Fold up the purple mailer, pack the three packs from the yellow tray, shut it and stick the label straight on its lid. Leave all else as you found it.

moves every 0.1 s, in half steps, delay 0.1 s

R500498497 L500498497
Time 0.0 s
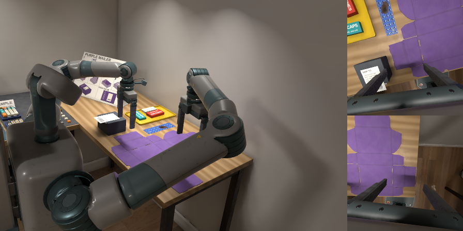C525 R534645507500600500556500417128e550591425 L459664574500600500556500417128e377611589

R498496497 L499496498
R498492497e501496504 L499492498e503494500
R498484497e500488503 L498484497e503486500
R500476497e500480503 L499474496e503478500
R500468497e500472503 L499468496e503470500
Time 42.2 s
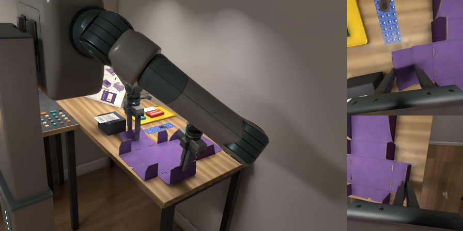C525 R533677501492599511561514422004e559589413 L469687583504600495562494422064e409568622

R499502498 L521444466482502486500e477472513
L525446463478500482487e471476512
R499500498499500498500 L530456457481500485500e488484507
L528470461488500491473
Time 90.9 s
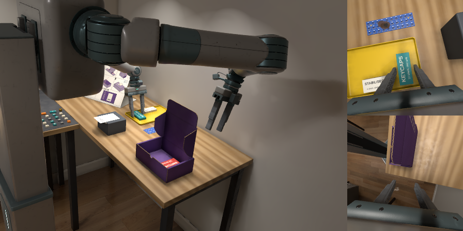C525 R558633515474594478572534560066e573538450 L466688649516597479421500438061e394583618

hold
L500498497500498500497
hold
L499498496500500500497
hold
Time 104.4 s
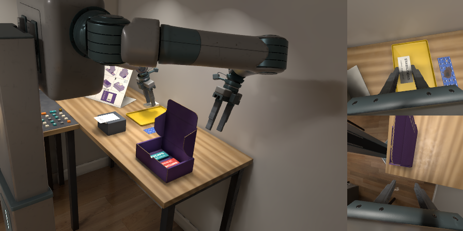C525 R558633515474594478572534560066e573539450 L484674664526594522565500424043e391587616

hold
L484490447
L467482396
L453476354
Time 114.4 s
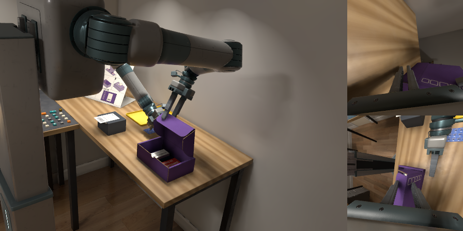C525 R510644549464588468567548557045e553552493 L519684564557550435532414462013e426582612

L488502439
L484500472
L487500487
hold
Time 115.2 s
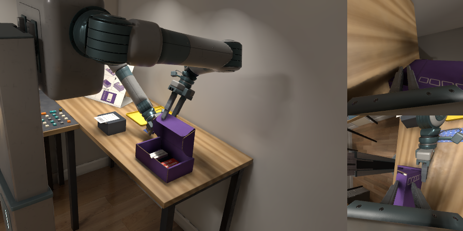C525 R510644549464588469567548557045e553552493 L518685553556550434533413462013e427585610

R461524462540500454497
R454526457543500451500
R454532457542500453500
R454540460542498453500
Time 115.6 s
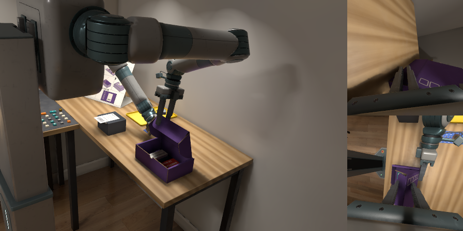C525 R504648543490599490576514564042e557542491 L517685553556550434533413462013e427585610

R456546463540500454500
R459552466540500454500
R465554471540500457500 L500498500
R470554478538500461497e449624532
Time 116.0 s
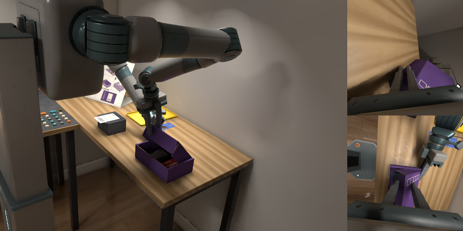C525 R497656537518597514574477564043e551543498 L517685553556550434533413462013e427585609

R477554483533500464500e455642510
R482552486528500468500e458648492
R486542488e471610485 L501488527
R489528489505502496507 L501474573
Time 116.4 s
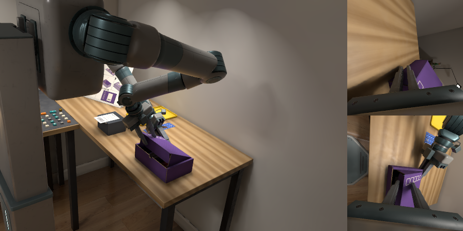C525 R493665534537587532566451557041e543565502 L517685553556550434533413462013e427585610

R489514486485502517500 L487460607512500496500
R489508483467502536510 L464458607528500491500
R487504483457500549500 L442458588548498483500
R482502481455500553511 L428458564562496479500
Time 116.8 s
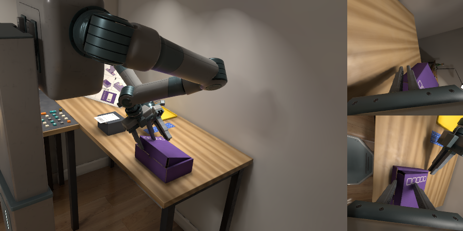C525 R491668532528593523571464561059e544570498 L514679570558554440530416454013e423578615

R482506483463500547500e538462468 L418456538570494476500
R483514488473502536504 L412456520574496475500
R488522491484502522500 L408458506574496475500
R492528493 L409458494576496474500e353538487
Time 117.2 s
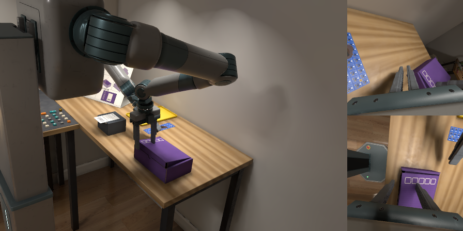C525 R488669530503600502576496565075e551563492 L500672577568565466522438424013e399571623

R496526495 L411460486575494472500e368552473
R499522496 L411460480575494472513
R500514497 L410462476574496475500
L408466473573500484500
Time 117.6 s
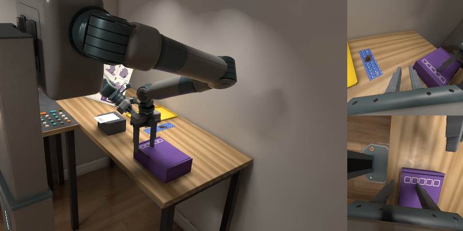C525 R487673530501600501576499565074e551566491 L485666575578563497517474405026e376578620

L407472471575504495500
L407478471575508508500e481534479
L407484471575510515500e494536479
L407488471576512520500e499542476
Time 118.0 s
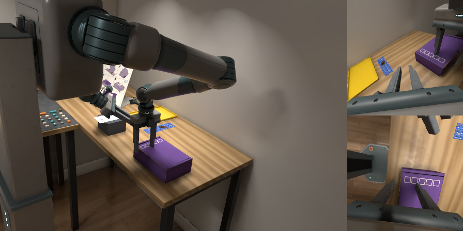C525 R487673530501600501576498565074e551566491 L468661570580557521513517402026e366585614

L404494471576512522500e498552468
L403496469576512522500e498560461
L402498472576512522500e487564454
L402500475577512521500e459564441
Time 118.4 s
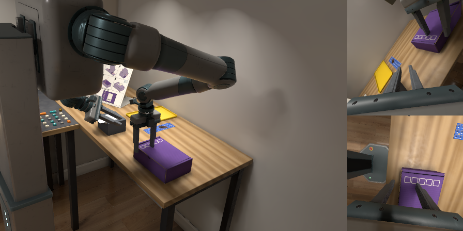C525 R487673530501600501576498565074e551566491 L452660566575553540502559419026e365593609

L400502482577512521500e433558433
L399504487576512520500e418544430
L399506500573512519500e418526440
L399508513569510520500e418506453
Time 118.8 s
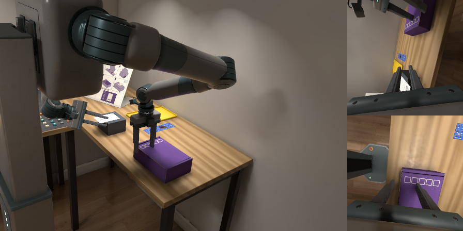C525 R487673530501600501576498565074e551566491 L435661563573540556487587453026e356602599

L395516538553508517500e423478476
L392524566533504510500
L420540593
L469556610
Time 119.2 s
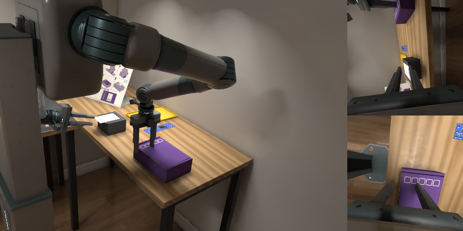C525 R487673530501600501576498565074e551566491 L417664571572529563478596481026e342600593

L505552595
L513532559
hold
hold
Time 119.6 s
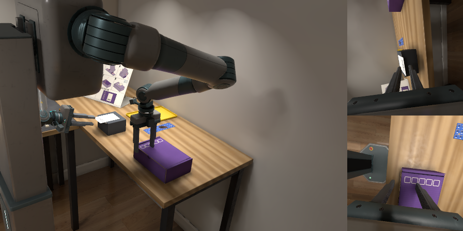C525 R487673530501600501576498564074e551566491 L416672585573528563478596482026e341594597

hold
L500500497
L506500501
L525500516500502500500e514496512
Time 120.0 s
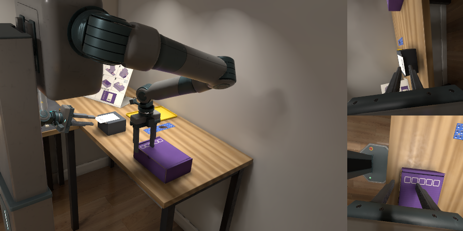C525 R487673530501600501576498564074e551566491 L416672585572529563478596481026e341594598

L542500528e522492518
L547500534
L538500526
L522500516
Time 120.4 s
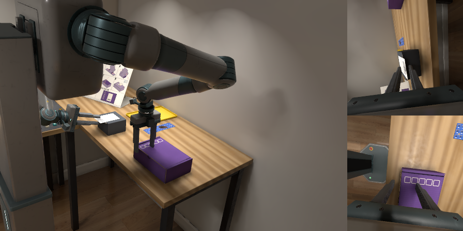C525 R487673530501600501576498564074e551566491 L422672590573529562478596481026e343593600

L509498505500500500474
hold
hold
hold
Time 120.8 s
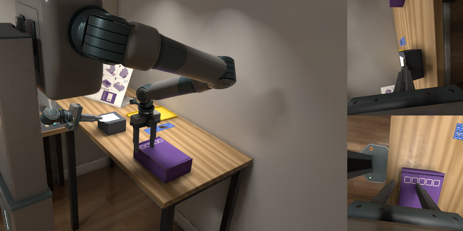C525 R487673530501600501576498564074e551566491 L424671592573528563479596482000e344593600

hold
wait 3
L496506495
L489500489
R500502497 L478492479
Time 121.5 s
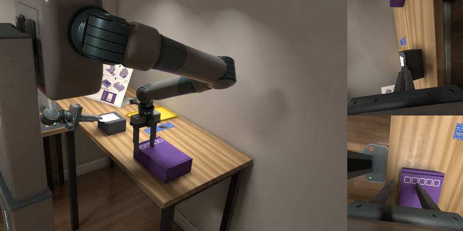C525 R487673530501600501576498564074e551566491 L424671592573527563480596482000e344593600

R500486497 L460474465
R505466494 L454450450
R528438484504498505500 L487422447
R557422476506498508460 L533408444e501494504
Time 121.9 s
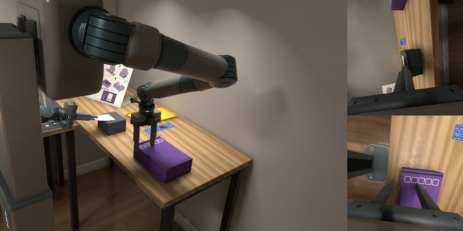C525 R488670530501600501576499565074e552565491 L419666586573529562478596481000e341591600

R591432467510498510460 L578420434502500499500e533530500
R613454463510498510460 L608442427503500498500e563568487
R623474460510498510460 L624464422504500495500e584596471
R626484460510496510500 L625476420504498495500e595604459
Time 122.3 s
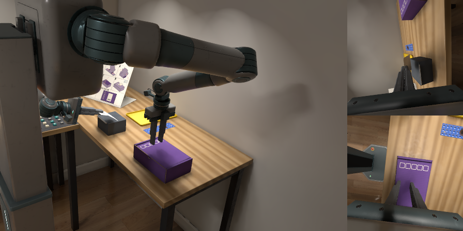C525 R503660525495600506576499566018e563554476 L431654576573528563478596482000e344594599

R626488460510498510500 L625484416504498495500e605606449
R619488464512498509500 L623488414e594604432
R580492473 L625492413504500495500e589600419
L624494412e575596404
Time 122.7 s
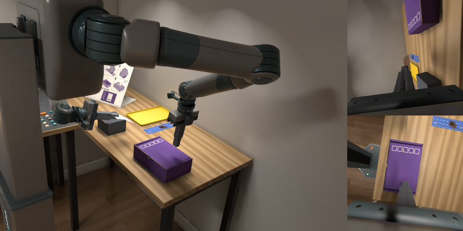C525 R524658519489599512575500567000e572547454 L453652562572525564481597483000e360612591

R509498495 L621496411504500495500e580588398
L617498412e590578397
L615500411503498498500e604566402
L616502405503500498500e613554405
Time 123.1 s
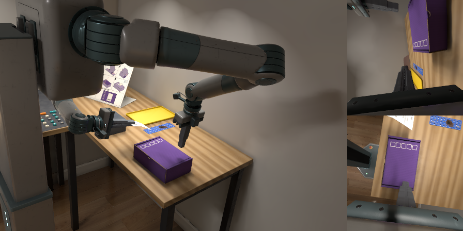C525 R527658518489598513574500567000e573545449 L474651547573522565483597485000e374628574

L615506403e615544403
L614514402e610534404
L605528403e601528402
L591538412e586518408
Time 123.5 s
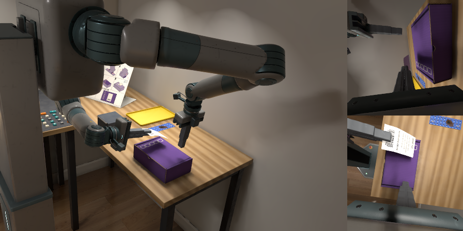C525 R527658518489599513574499567000e573545449 L494653531572521566484598487000e393637557

L559532439e556510439
R497498500
hold
hold
